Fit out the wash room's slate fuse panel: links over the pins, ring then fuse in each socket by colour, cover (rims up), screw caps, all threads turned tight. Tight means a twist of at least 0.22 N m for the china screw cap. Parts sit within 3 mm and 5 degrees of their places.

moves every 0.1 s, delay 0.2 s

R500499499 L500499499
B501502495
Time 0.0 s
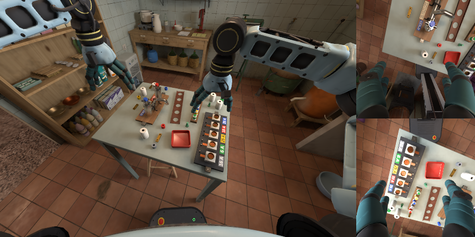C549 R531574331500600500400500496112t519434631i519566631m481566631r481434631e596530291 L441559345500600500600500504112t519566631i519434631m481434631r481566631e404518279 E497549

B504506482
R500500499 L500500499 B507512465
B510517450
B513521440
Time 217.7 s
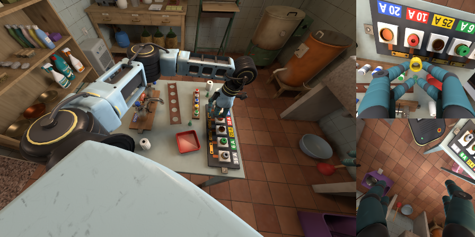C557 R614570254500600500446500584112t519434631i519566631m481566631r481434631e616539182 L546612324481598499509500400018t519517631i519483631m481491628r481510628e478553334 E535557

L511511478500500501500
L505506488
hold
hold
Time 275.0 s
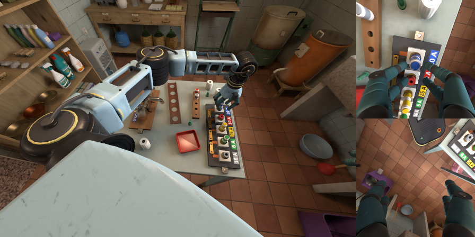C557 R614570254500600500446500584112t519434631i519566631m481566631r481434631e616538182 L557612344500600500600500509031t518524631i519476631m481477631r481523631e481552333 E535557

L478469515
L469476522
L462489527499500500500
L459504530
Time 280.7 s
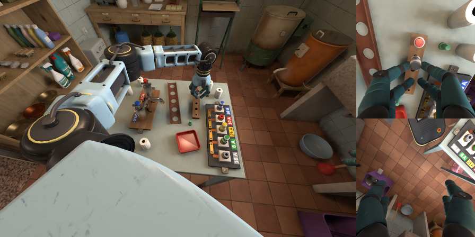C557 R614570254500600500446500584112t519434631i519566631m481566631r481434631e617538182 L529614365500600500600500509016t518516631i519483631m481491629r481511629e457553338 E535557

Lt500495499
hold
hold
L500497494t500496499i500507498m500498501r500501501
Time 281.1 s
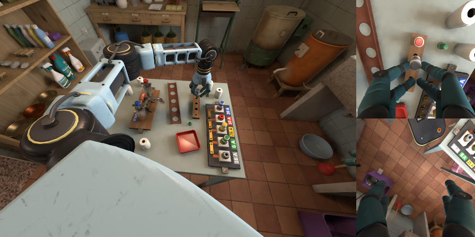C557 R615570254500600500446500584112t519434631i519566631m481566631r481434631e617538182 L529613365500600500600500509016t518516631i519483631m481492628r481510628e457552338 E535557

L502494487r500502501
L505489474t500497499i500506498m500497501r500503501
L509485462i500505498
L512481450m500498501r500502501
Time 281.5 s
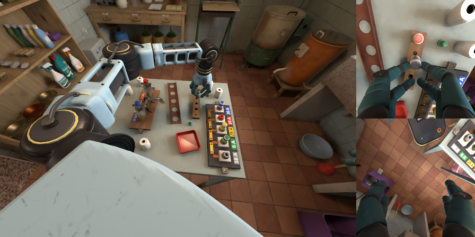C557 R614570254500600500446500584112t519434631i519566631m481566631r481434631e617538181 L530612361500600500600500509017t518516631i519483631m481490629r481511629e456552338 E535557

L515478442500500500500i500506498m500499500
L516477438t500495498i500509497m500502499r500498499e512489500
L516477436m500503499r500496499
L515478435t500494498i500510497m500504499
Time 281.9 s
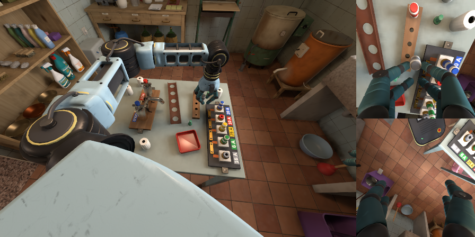C557 R615569254500600500446500584112t519434631i519566631m481566631r481434631e617538182 L535605342500600501600500509016t518516631i519483631m481489629r481513630e458549338 E535557

L516481434t500493498i500512496m500504499r500496499
L516486434
L516491433t500494498i500509497m500501500r500499500
L516495433t500495499i500507498m500498501r500502501
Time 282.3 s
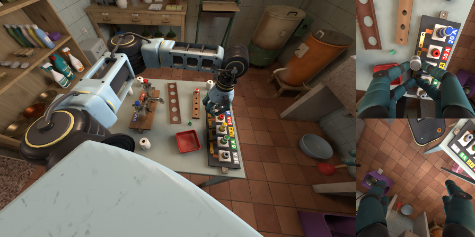C557 R615569254500600500446500584112t519434631i519566631m481566631r481434631e617538182 L541598320500600501600500509016t518516631i519484631m481493628r481508628e466546337 E535557

L516499433t500497499i500506499m500496502r500504501
L516506435i500505499m500495502r500505501
L515514439t500498499i500504499m500495501
L513521447m500496501r500503501
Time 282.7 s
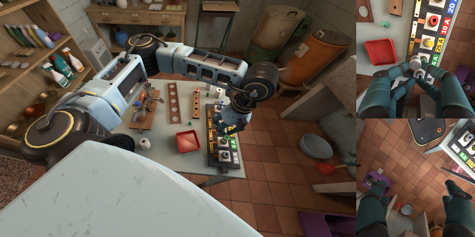C557 R615570254500600500446500584112t519434631i519566631m481566631r481434631e617538182 L547598297500600501600500509017t518516631i519483631m481490629r481511629e480546333 E535557

L510525457r500502501
L506522469t500495498i500508497m500503499r500498499
L503517480t500493498i500511496m500506498r500494498
L501510489m500507498
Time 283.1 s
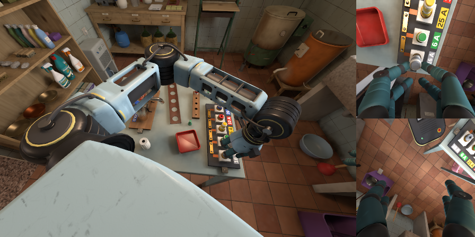C557 R614570255500600500446500584112t519434631i519566631m481566631r481434631e616538182 L551605281500600500600500509017t518516631i519483631m481487630r481514630e491549328 E535557

Lt500495499i500508498m500502500r500498500
Lt500497499i500506498m500497501r500503501
hold
L498499500
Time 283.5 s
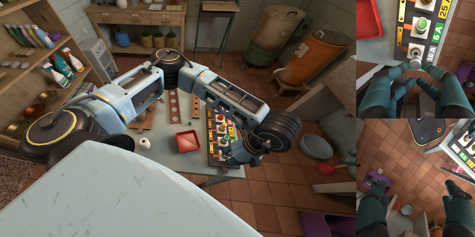C557 R614570255500600500446500584112t519434631i519566631m481566631r481434631e616538182 L552608278500600500600500509016t518516631i519483631m481492629r481510629e493551327 E535557

Lt500497499i500505498
Lr500501500
Li500506498
hold
hold
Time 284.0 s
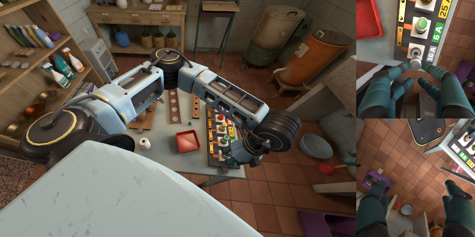C557 R614570255500600500446500584112t519434631i519566631m481566631r481434631e616538182 L551608278500600500600500509016t518516631i519483631m481489629r481513629e493551327 E535557

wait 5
L499501502
L498502504
L498505505
L498507504
L498509503
L499510501
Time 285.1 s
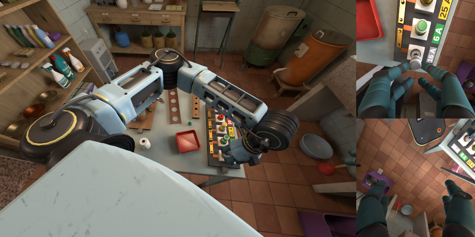C557 R614570255500600500446500584112t519434631i519566631m481566631r481434631e616538182 L551609279500600500600500509016t518516631i519483631m481489629r481513629e492551327 E535557

L499510500
L499509500
hold
hold
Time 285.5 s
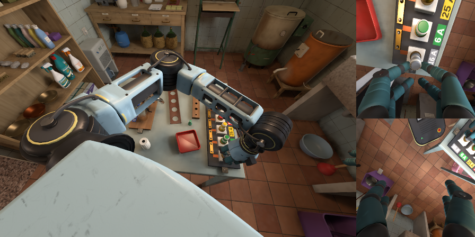C557 R614570255500600500446500584112t519434631i519566631m481566631r481434631e616538182 L551613280500600500600500509016t518516631i519483631m481489629r481513629e492553327 E535557

hold
hold
Lt500498500i500503499
Lt499500500i500501500
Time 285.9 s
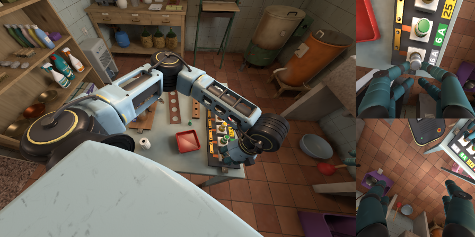C557 R614570255500600500446500584112t519434631i519566631m481566631r481434631e616538182 L551614280500600500600500509016t518516631i519483631m481489629r481513629e492553327 E535557

Lt500502500i500498500m500498500r500502500
Lt500504500i500496500m500495500r500505500
Lt501507500i500493500m500491501r500508501
Lt500505500m500491501r500507501
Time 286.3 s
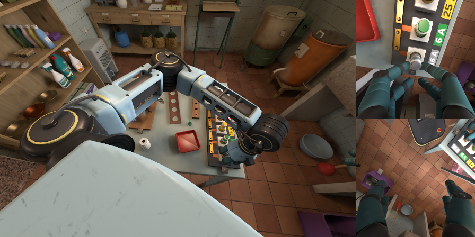C557 R614570255500600500446500584112t519434631i519566631m481566631r481434631e616538182 L551614280500600500600500509019t518518631i519482631m481488630r481514629e492553327 E535557

Li500497500m500493501r500506501
Lm500495501
L498497500
L498491502
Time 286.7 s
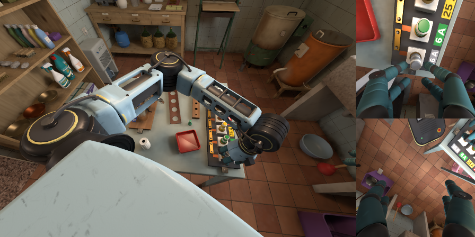C557 R614570255500600500446500584112t519434631i519566631m481566631r481434631e616538182 L551614280500600500600500509031t518523631i519477631m481479631r481521630e492553327 E535557

L497483508
L495473516
L492468527
L489467539
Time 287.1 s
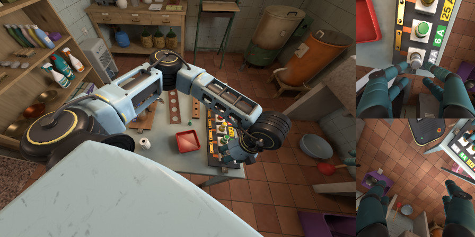C557 R614570255500600500446500584112t519434631i519566631m481566631r481434631e616538182 L551610281500600500600500509031t518523631i519477631m481477631r481523631e490551329 E535557

L487472550
L485481558
L484489563
L484495565
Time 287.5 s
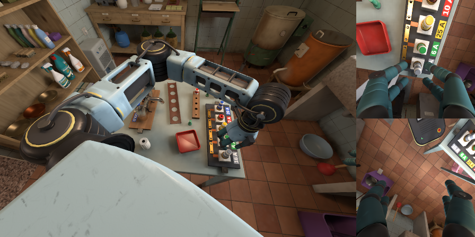C557 R614570255500600500446500584112t519434631i519566631m481566631r481434631e617538182 L548599296500600500600500509031t518523631i519477631m481477631r481523631e479546334 E535557

L484500566
L483504566
L483508566
L483512565
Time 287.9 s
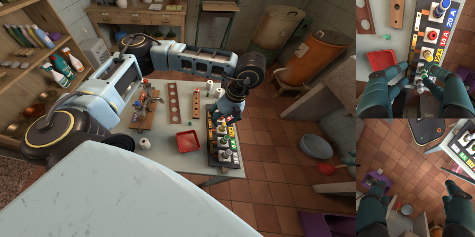C557 R615570254500600500446500584112t519434631i519566631m481566631r481434631e617538182 L543598319500600499600500509031t518523631i519477631m481477631r481523631e467547337 E535557

L484516564
L484519564
L484521564
L484521564
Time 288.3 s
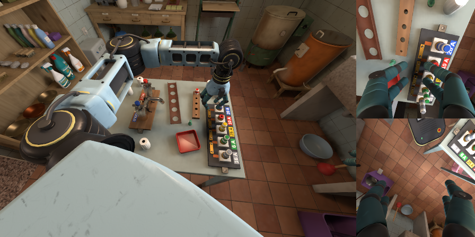C557 R615569254500600500446500584112t519434631i519566631m481566631r481434631e617538182 L537602342500600499600500509031t518523631i519477631m481477631r481523631e460549338 E535557

L485520560
L486518554
L489515544
L492511532
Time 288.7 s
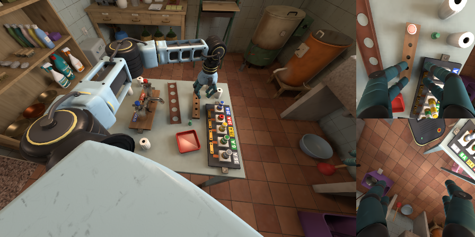C557 R615569254500600500446500584112t519434631i519566631m481566631r481434631e617538182 L532610364500600499600500509031t518523631i519477631m481477631r481523631e461551338 E535557

L495506519
L498503508
hold
hold
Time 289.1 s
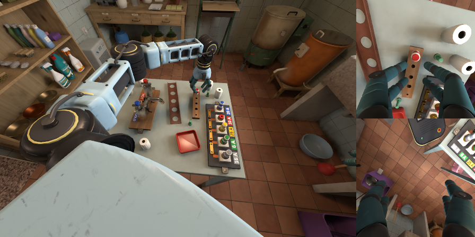C557 R614569254500600500446500584112t519434631i519566631m481566631r481434631e617538181 L529613375500600499600500509031t518523631i519477631m481477631r481523631e463553337 E535557

hold
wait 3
L499502500
L498506500
L498511500
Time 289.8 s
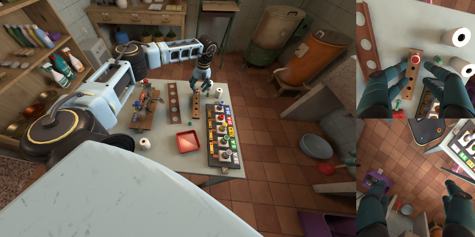C557 R614569254500600500446500584112t519434631i519566631m481566631r481434631e617538182 L530613375500600500600500509031t518523631i519477631m481477631r481523631e463553337 E535557

L498514500
L499515500
L498514499
L499511499
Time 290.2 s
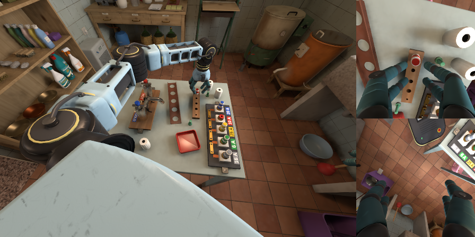C557 R614569254500600500446500584112t519434631i519566631m481566631r481434631e617538182 L529617375500600500600500509031t518523631i519477631m481477631r481523631e463555337 E535557

L499508499
hold
hold
hold
